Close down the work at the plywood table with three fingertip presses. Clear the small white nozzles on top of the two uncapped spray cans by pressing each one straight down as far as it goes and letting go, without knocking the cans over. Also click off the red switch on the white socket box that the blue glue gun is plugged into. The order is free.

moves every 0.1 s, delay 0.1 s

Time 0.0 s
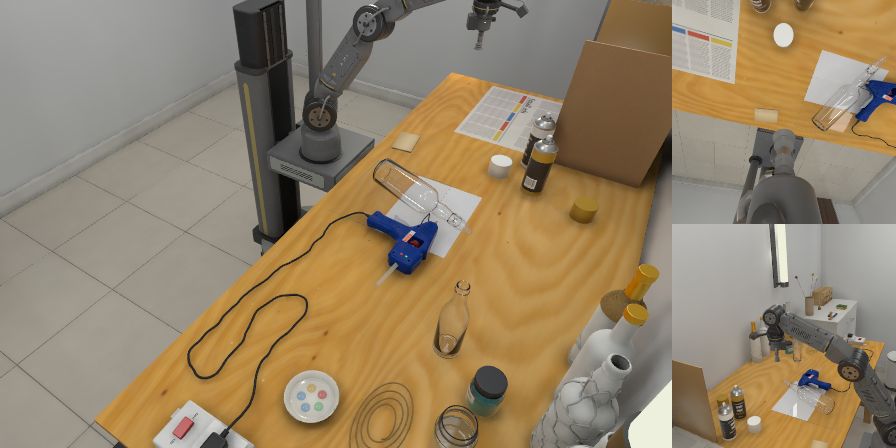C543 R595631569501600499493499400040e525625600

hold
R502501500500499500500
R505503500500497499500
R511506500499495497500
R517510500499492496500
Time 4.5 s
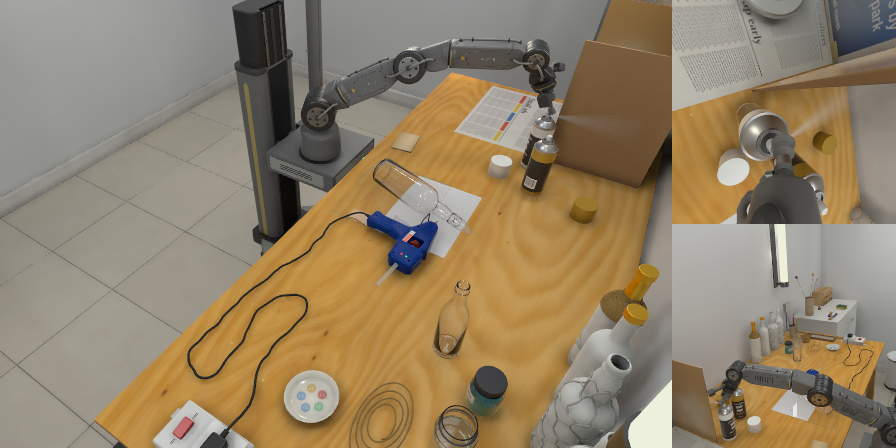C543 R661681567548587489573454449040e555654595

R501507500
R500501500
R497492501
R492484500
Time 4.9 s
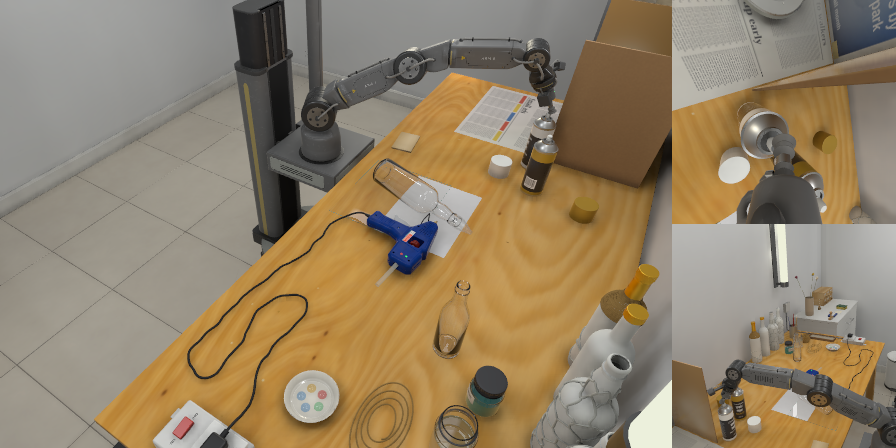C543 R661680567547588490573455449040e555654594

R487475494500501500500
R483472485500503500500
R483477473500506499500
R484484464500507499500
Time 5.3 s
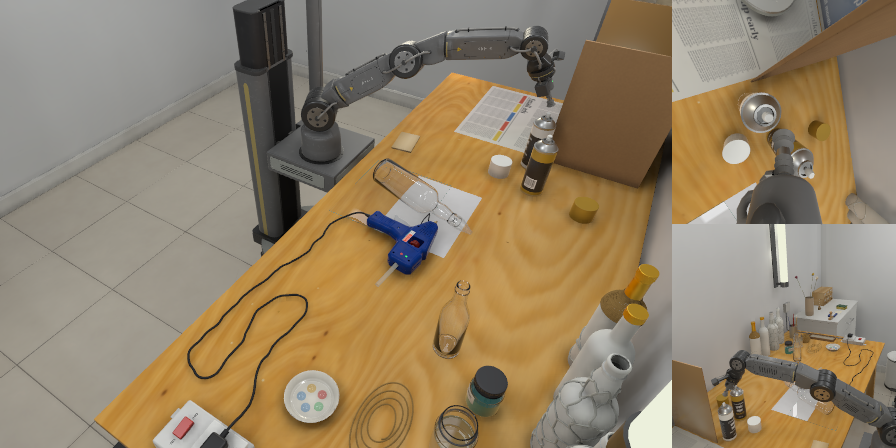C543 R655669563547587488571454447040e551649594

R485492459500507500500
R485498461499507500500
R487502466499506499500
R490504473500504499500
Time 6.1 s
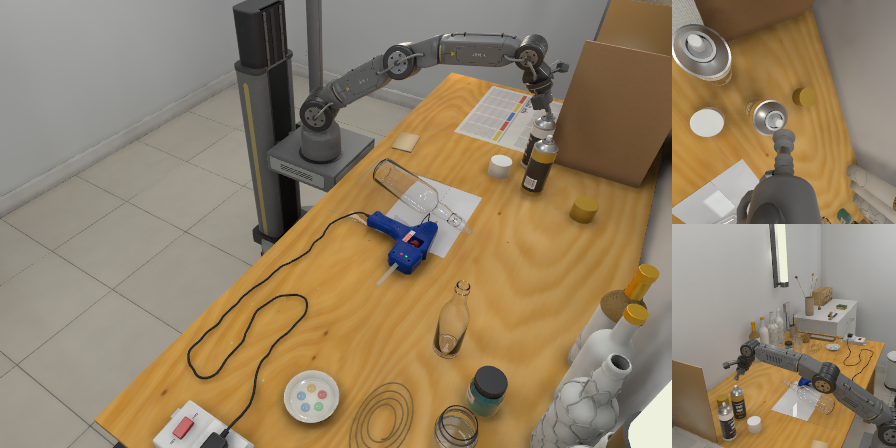C543 R646668538546587481562453437040e547646585

R500500499
R500501499
hold
hold
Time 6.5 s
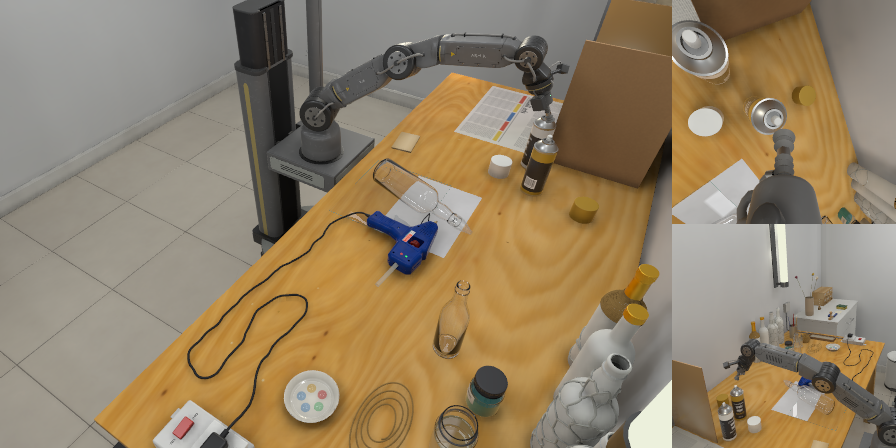C543 R645668537546587481562453437040e547646585

hold
R502505499
R505511498
R509517496
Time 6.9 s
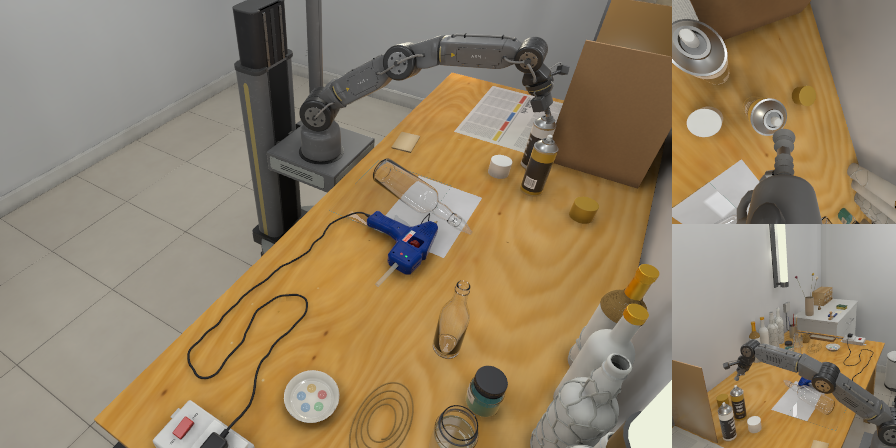C543 R646670537546587481562453437040e547647585

R510519495
R509519496
R508515497
R506513497
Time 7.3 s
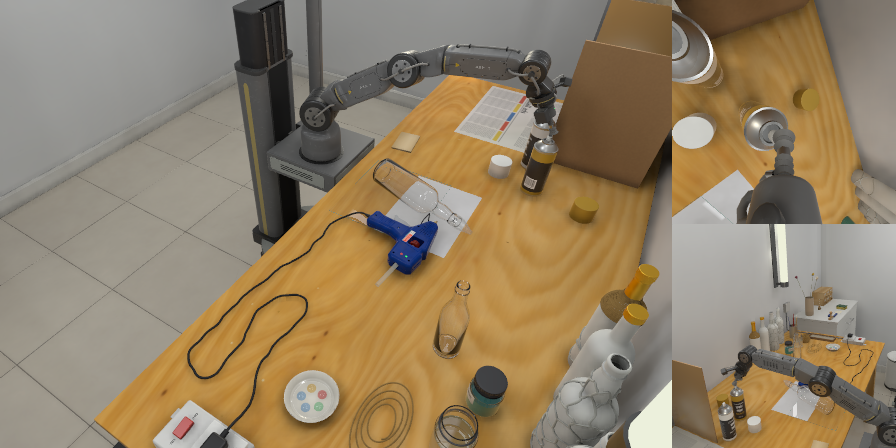C543 R650677535546587481562453437040e550652583

R505513497
R503513498
R502514499500500500500
R501513499
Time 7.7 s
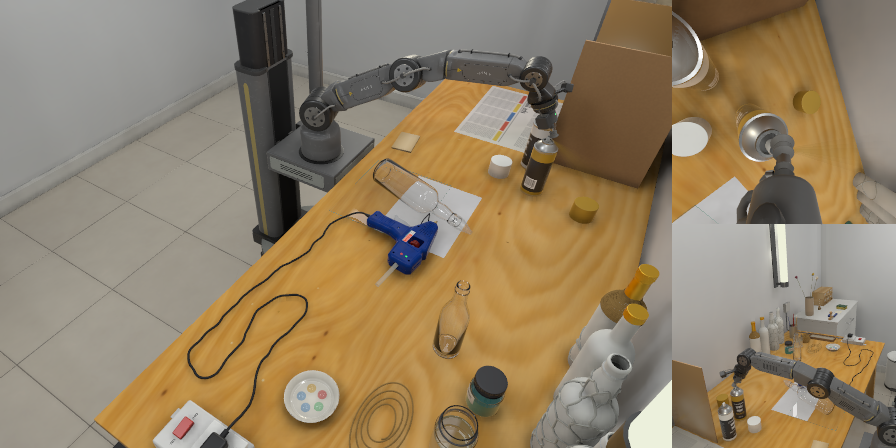C543 R652681535546586480561453437040e552655582

hold
hold
R501507499
R500501500
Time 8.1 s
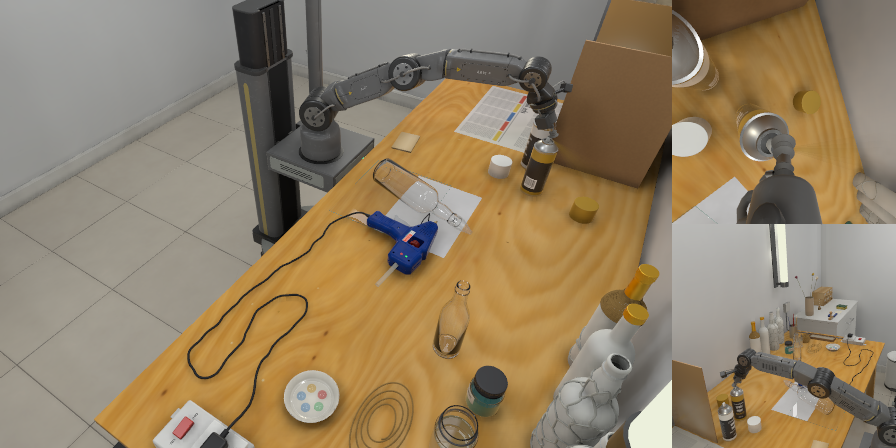C543 R651681535546586480561453437040e552654582

R497491501
R492483503
R482476508500500500500
R473474512500500501500
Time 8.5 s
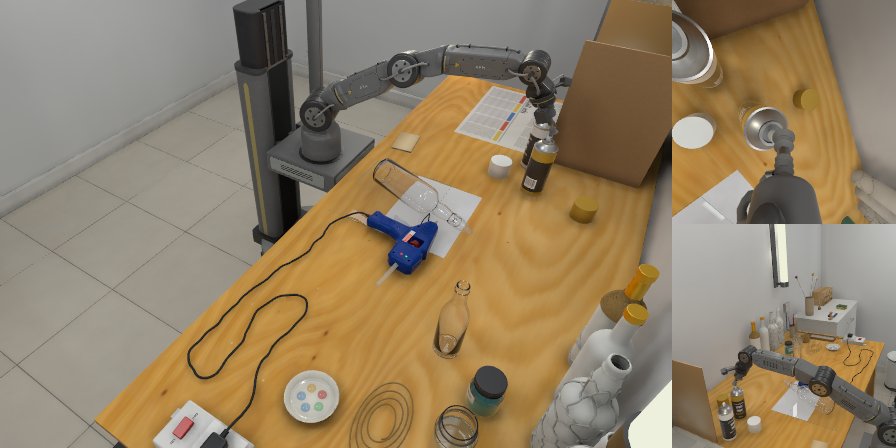C543 R649675536546587481562453437040e550652583

R465477513501500503500
R460483512502501504500
R454488504503504504500
R451493494503507504500
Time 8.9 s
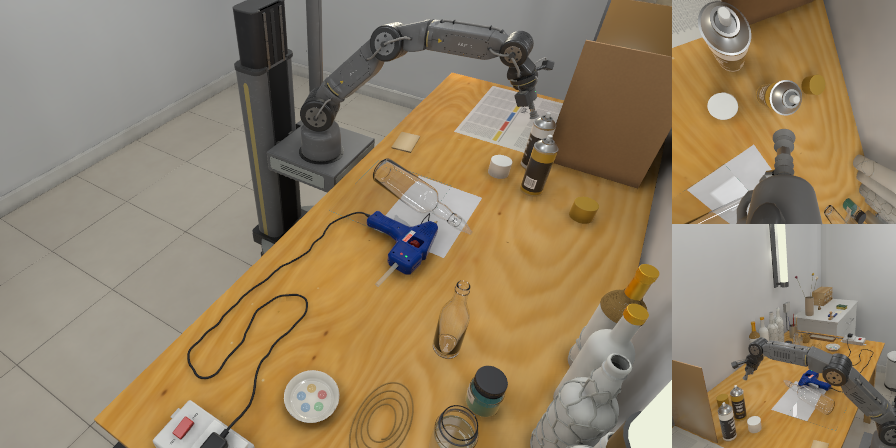C543 R632666541542589481562457435040e537635591

R451497485502509503500
R452499480502509502500
R453502476502509502500
R454503474502510502500
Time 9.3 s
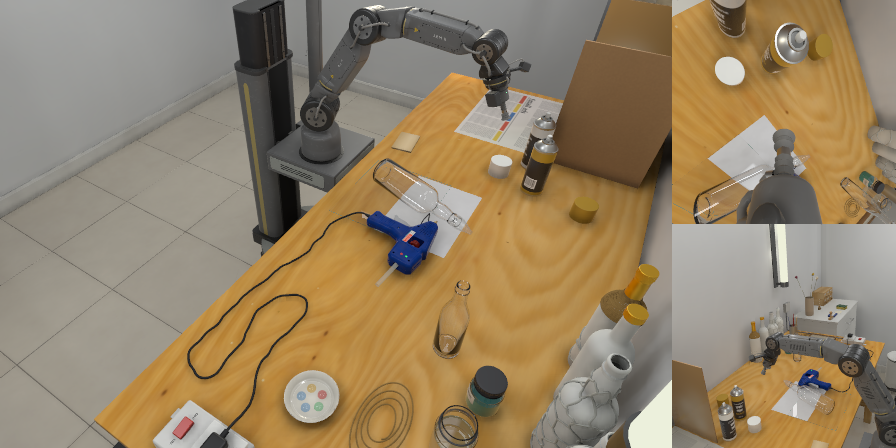C543 R611665533537591480555461426040e523624594

R454502475502511502500
R453502474502511502500
R454503475502510502500
R454503475502510502500
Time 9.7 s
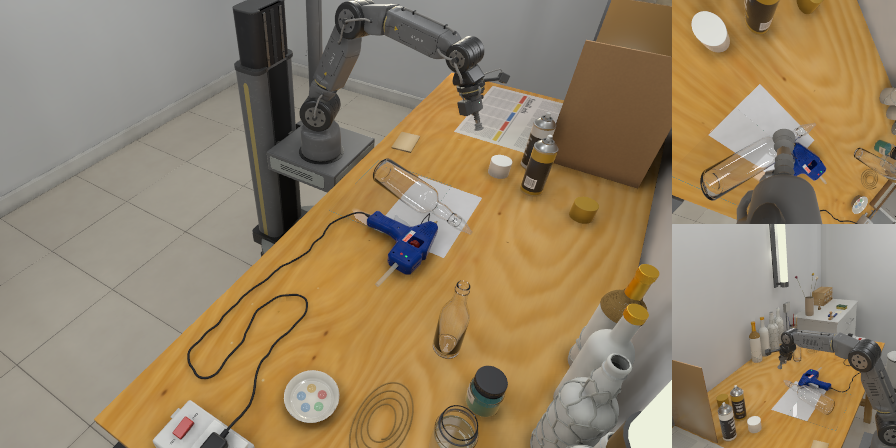C543 R590666522531592477543464417040e513620594

R454502475501511502500
R453502474501511501500
R454504475501510501500
R454505475501510502500
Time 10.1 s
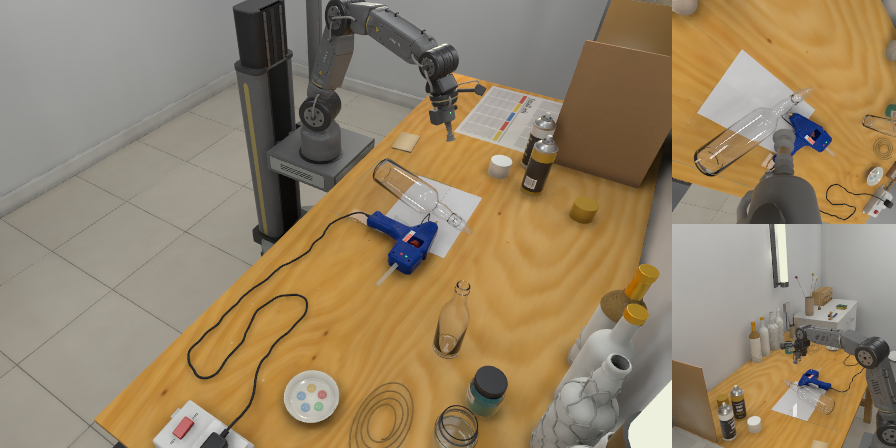C543 R569667510526593474529467410040e505618593

R454505474501511502500
R454507475500511501500
R454509475500511501500
R454511475500511501500
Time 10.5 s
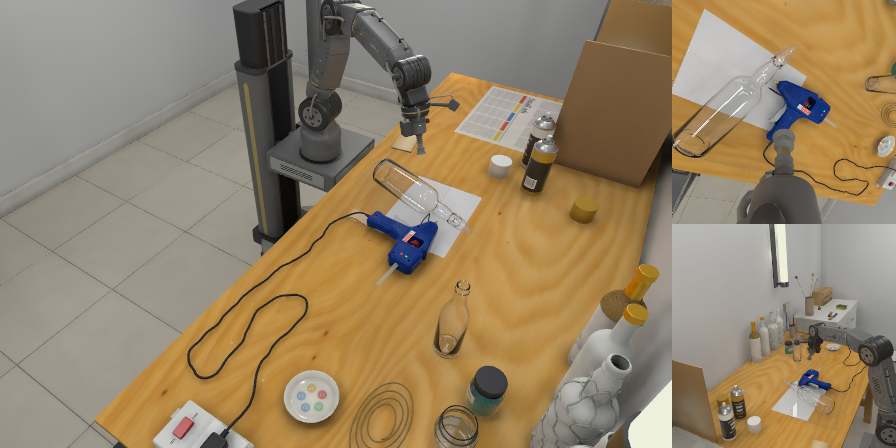C543 R549670499519594471515468406040e501617592

R456512475500511501500
R455513476500511501500
R455515476500511501500
R456516476500510501500e508505486
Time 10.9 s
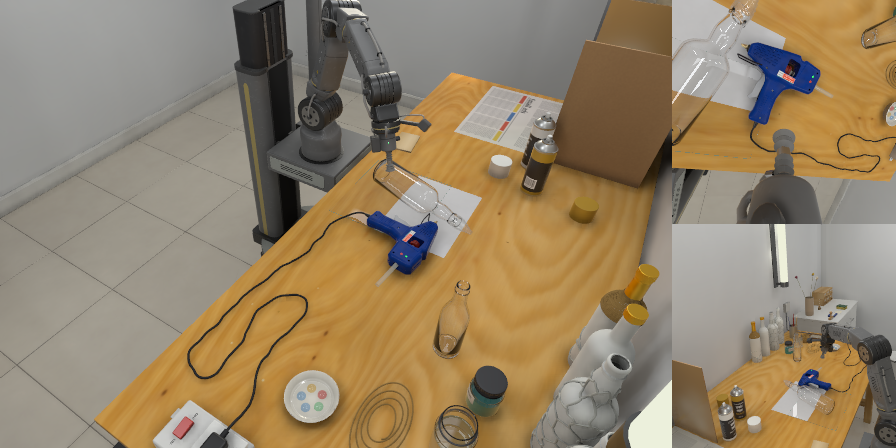C543 R529676487513594469499469405040e501618588

R457517476499510500500
R458519476499511500500
R462517479499510501500
R469515483499508501500
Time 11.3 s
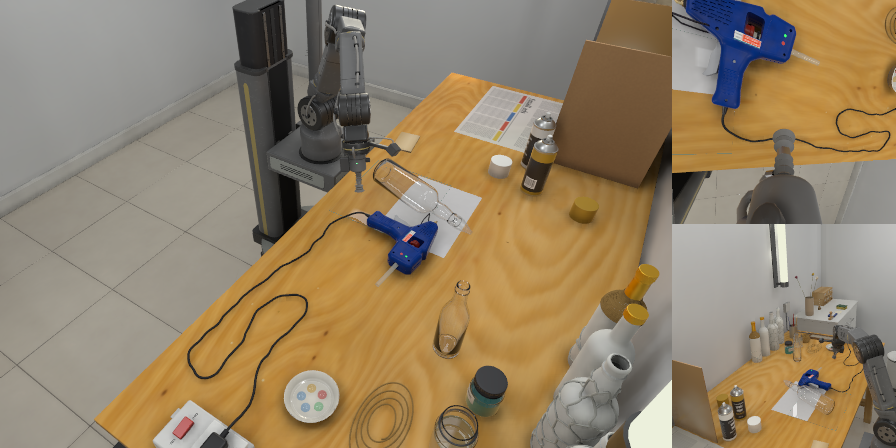C543 R510684477508594467484468407040e504620580

R478510489499505500500
R487506493499503500500
R495502497
hold
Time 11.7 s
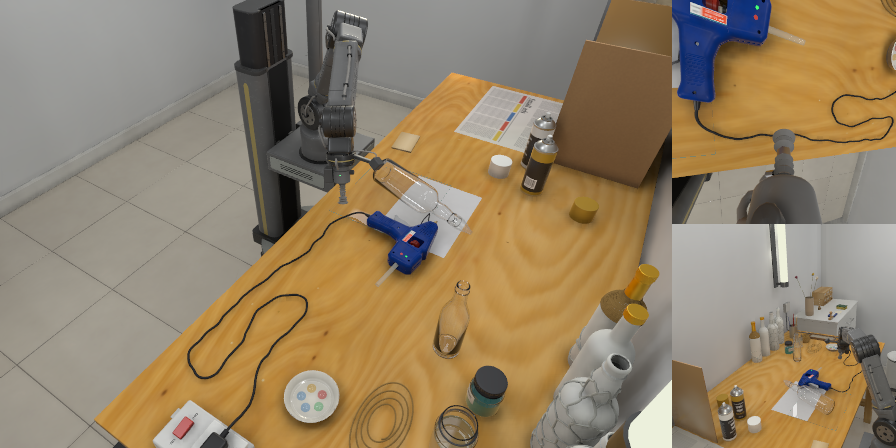C543 R502688472505594465478467408040e505623575

R500500500
hold
hold
B500496500
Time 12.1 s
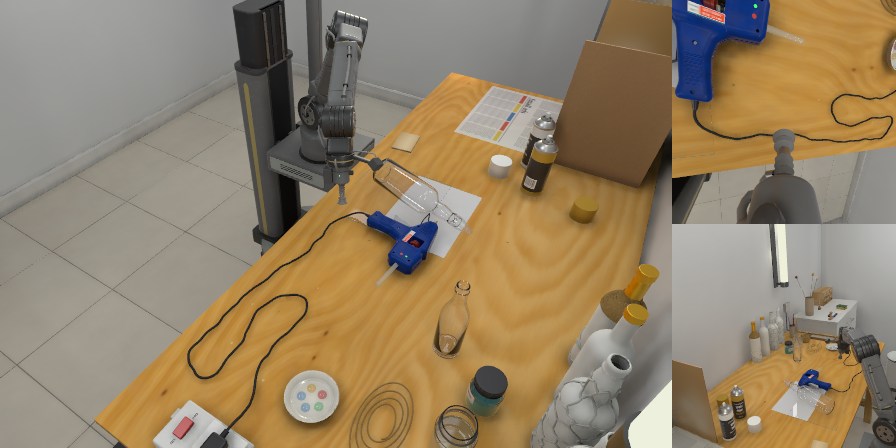C543 R502688472505594465478467408040e505623574

B500489500
B500481500
B500473500
B500466500
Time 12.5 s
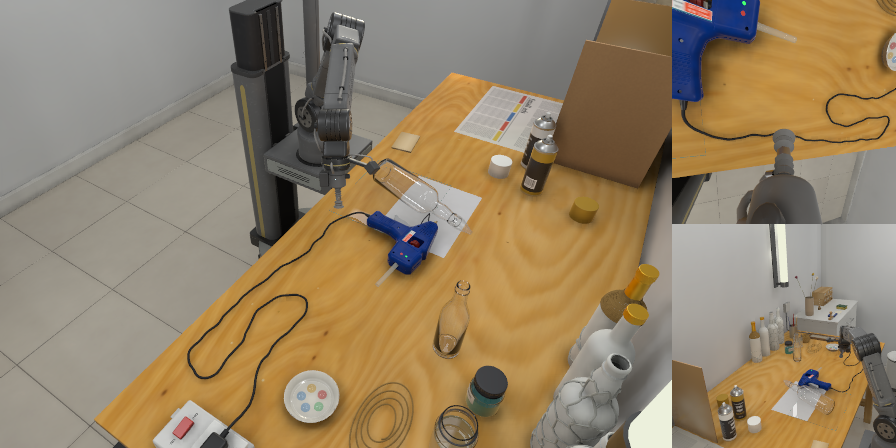C543 R499688467505594465478467408040e503623571

B500459500
B500453499
B500447499
B500443500
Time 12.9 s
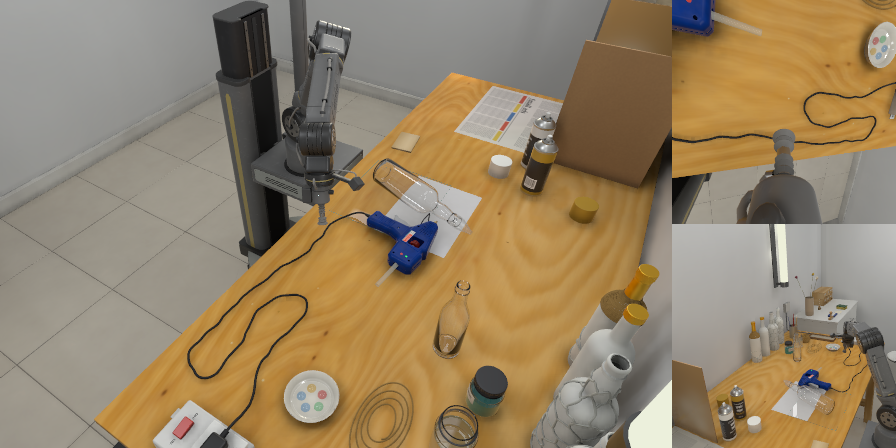C543 R488688451505594465478467408040e493623556

B500439500
B500436500
B500433499
B500431499
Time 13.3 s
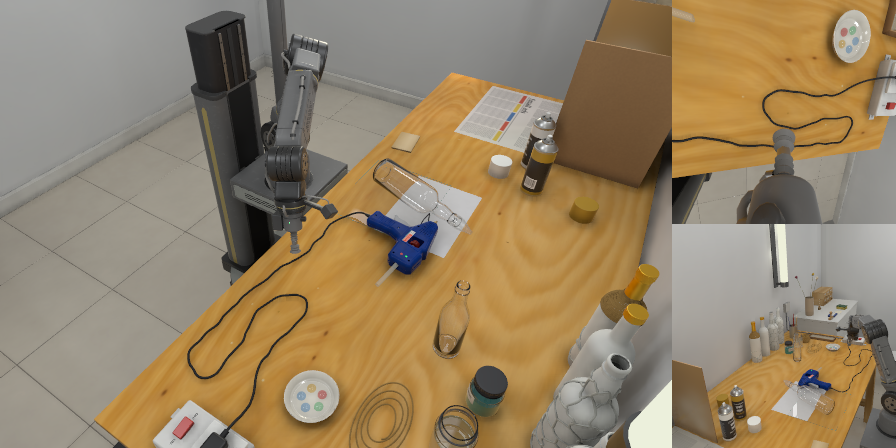C543 R473688427505594465478467408040e479623533

B500431500
B500431500
B500432500
B500433499
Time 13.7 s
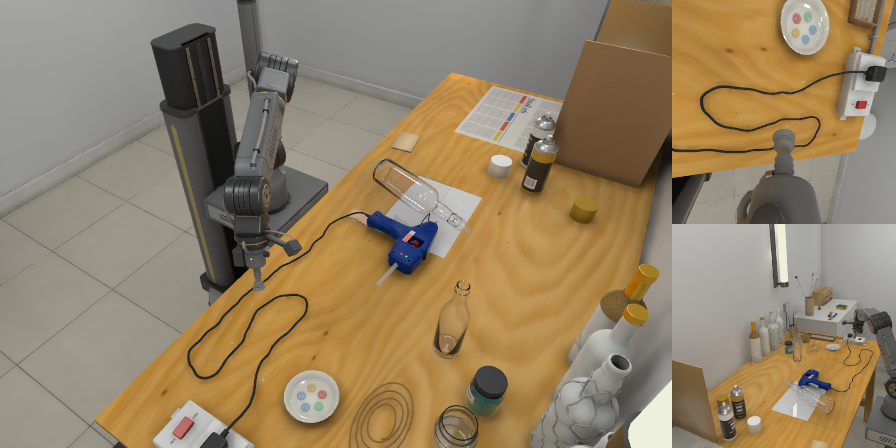C543 R456688401505594465477467408040e462623507

B500436499
B500440500
B501444500
B501449500
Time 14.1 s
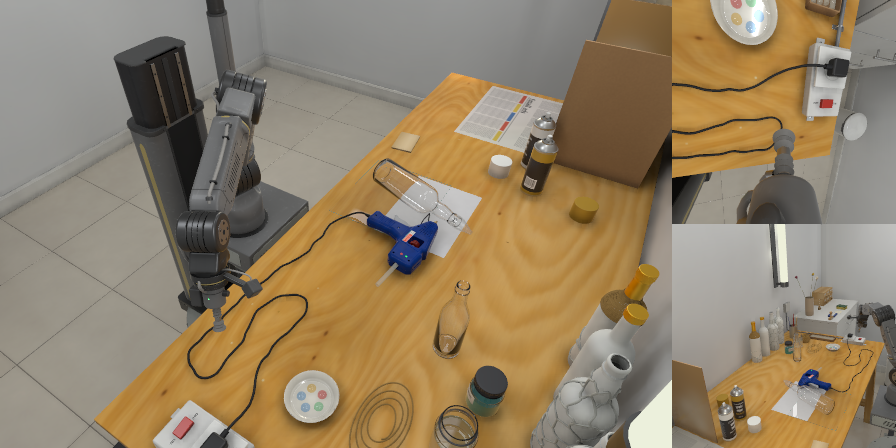C543 R441688378505594465477467408040e447623483

B499455500
B500462500
B501468499
B500475499
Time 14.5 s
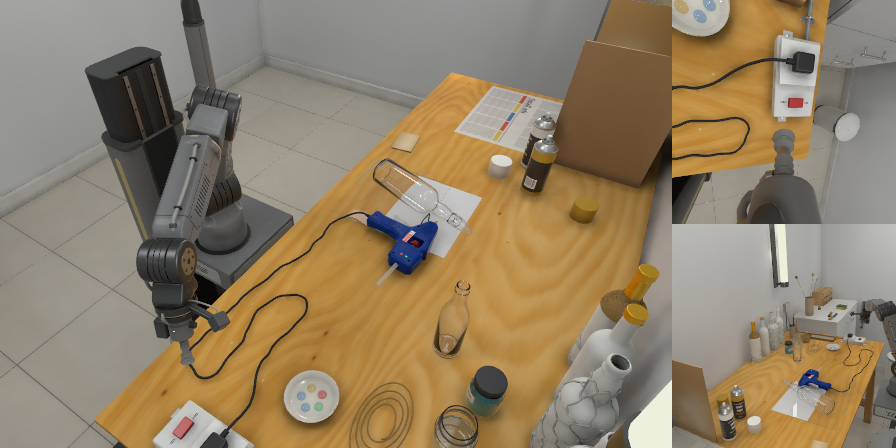C543 R431688361505594465477467408040e436623465

B500483500
B500491500
hold
hold
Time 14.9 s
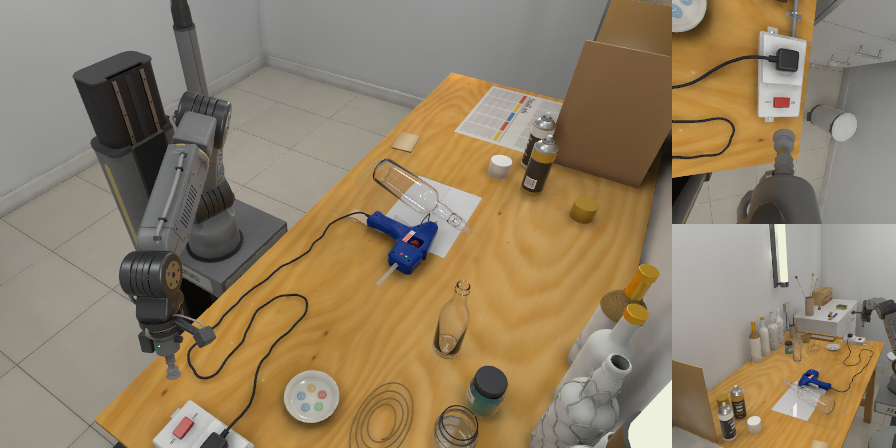C543 R427688356505594465477467408040e432623458

hold
hold
hold
R500505499
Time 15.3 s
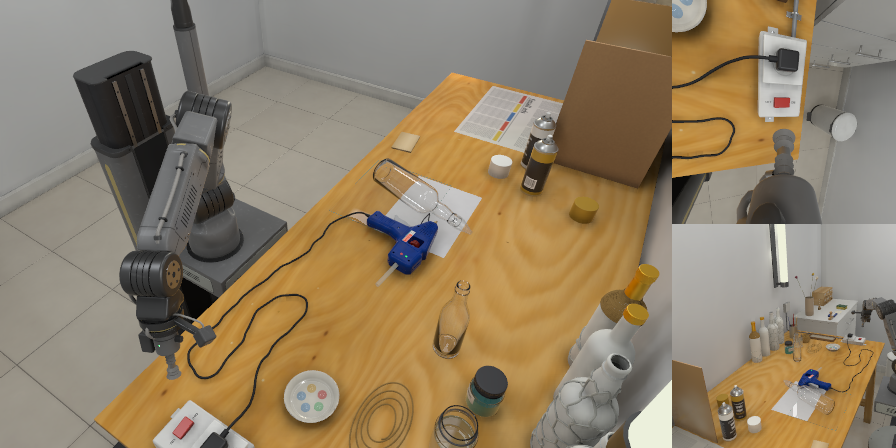C543 R428688356505594465477467408040e432623458

R500511496
R501520493
R501528490
R501535489
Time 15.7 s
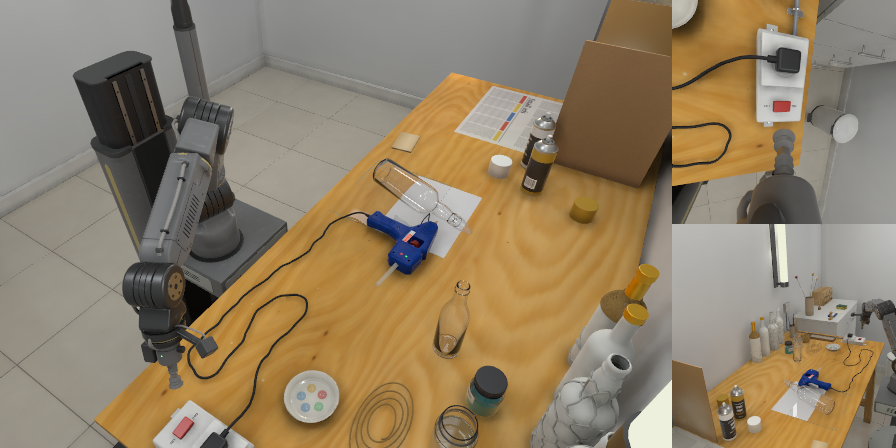C543 R428694354504594465477467408040e433624456

R502537488
R502531489
R501525491500501500500
R501521493
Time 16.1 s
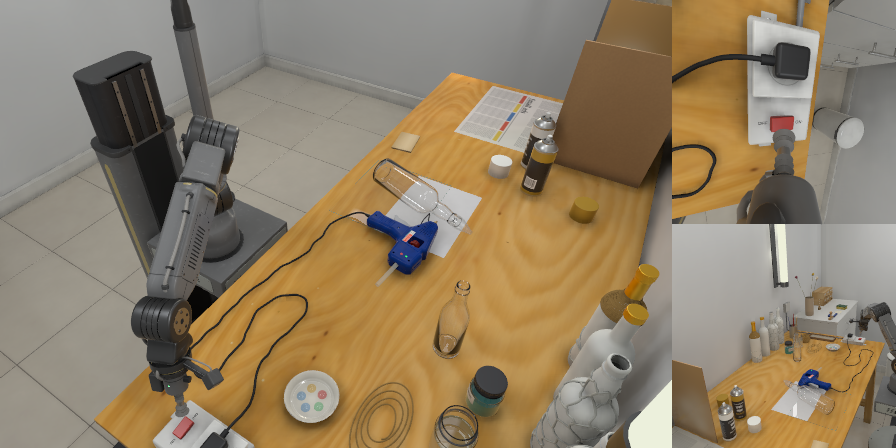C543 R429709349504594465477467408040e436630447

R501519493
R501516494
R501513496
R500511498
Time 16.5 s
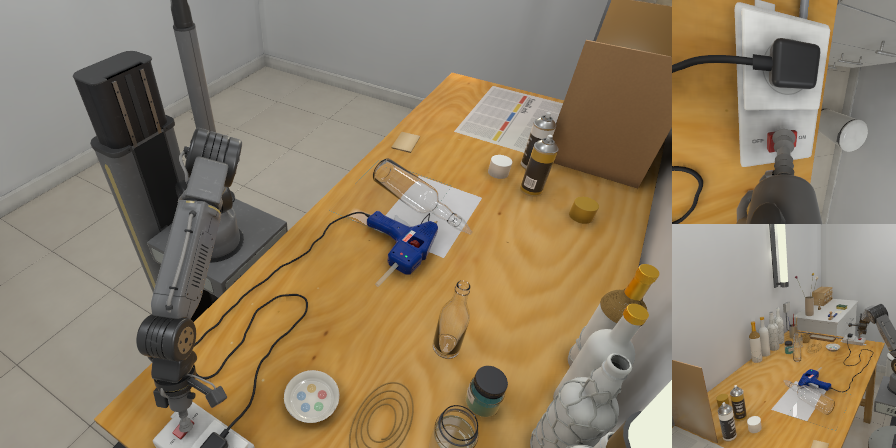C543 R429717346504594465477467408040e437634442

R500510499
hold
R499504500
hold
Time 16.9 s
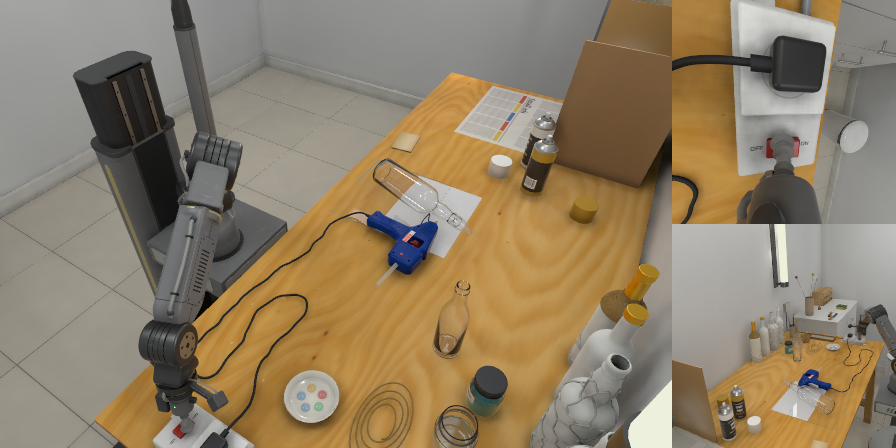C543 R429719345504594465477467409040e438635441

hold
R499498501
R499491503
R498481507
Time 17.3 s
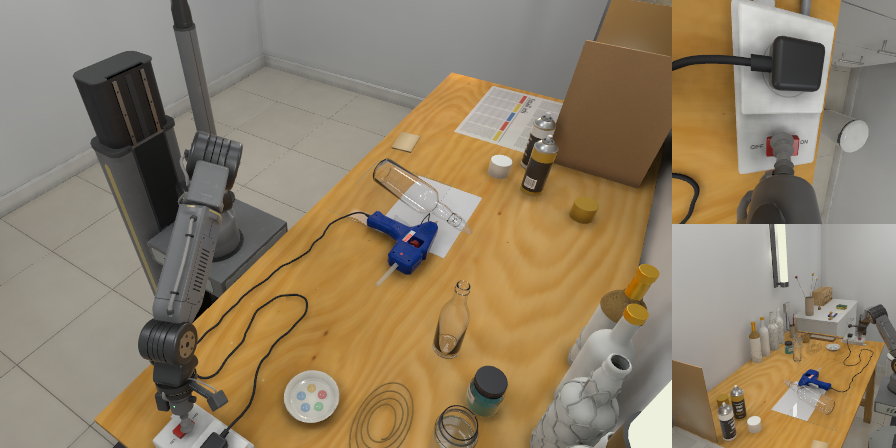C543 R429718346504594465477467408040e438635441

R498471510
R498460514
R499455517
R498457517
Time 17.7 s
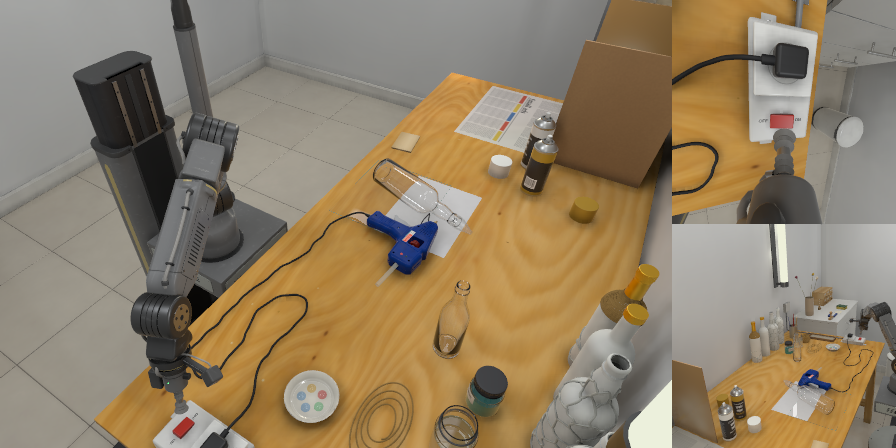C543 R428704351504594465477467409040e436629448

R498463513
R499473509
R500484506
R500493502
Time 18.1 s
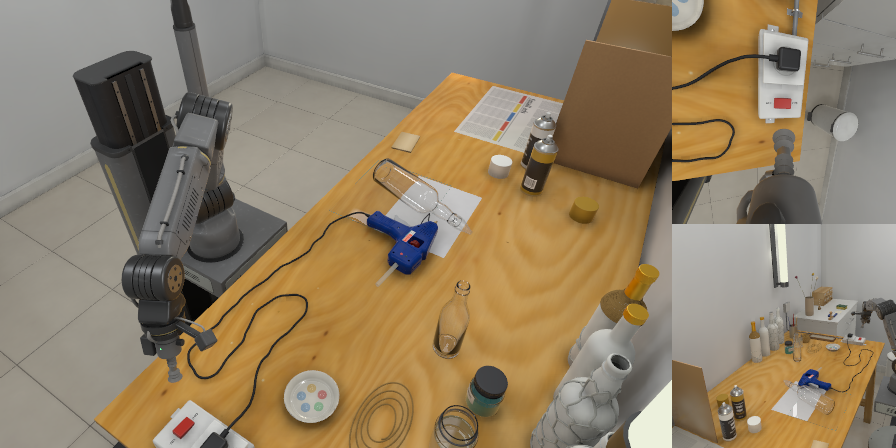C543 R428689356504594465476467409040e432623458

hold
hold
hold
hold
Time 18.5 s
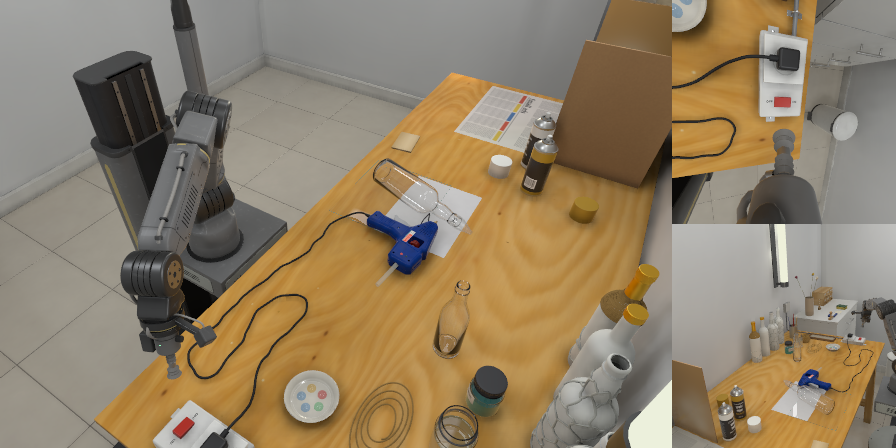C543 R428688356504594465477467408040e432623459

hold
hold
hold
hold
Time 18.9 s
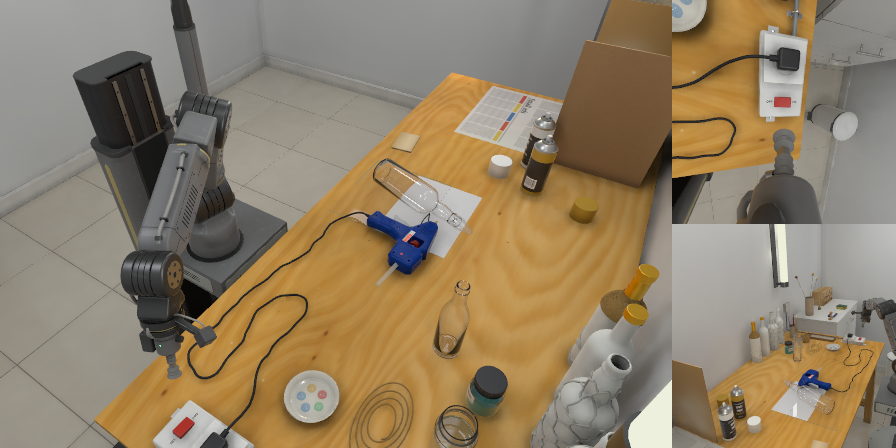C543 R428688356504594465477467408040e432623459

hold
hold
hold
hold
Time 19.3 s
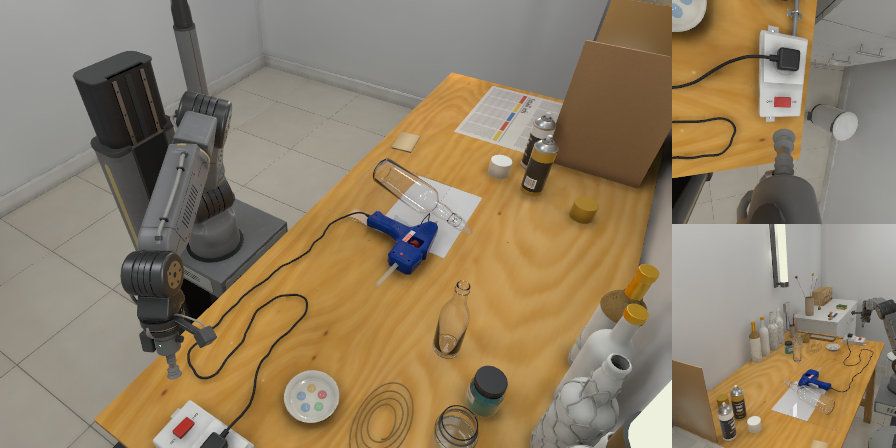C543 R428688356504594465477467408040e432623459

hold
hold
hold
hold
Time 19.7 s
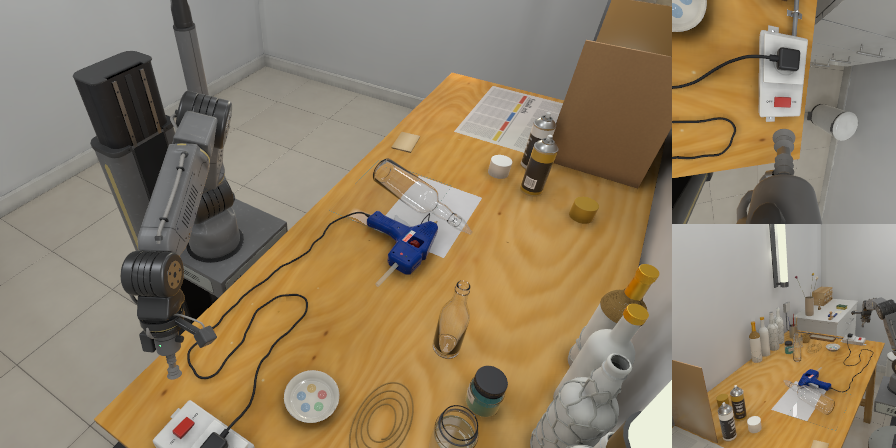C543 R428688356504594465477467408040e432623459

done
